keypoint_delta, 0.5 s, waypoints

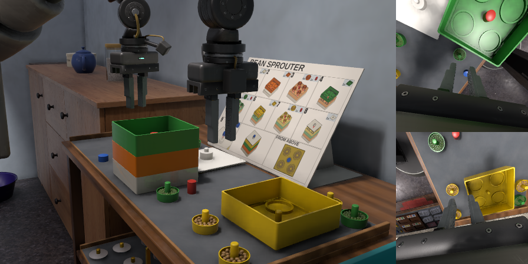R 42 169 657, 0 100 0, 88 0 48, 25. L -148 169 955, 0 100 0, -68 0 -73, 25. Camera 341, 0 24 97, 100 -1 0

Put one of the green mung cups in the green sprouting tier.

R499501499 L491613514497499503501499499
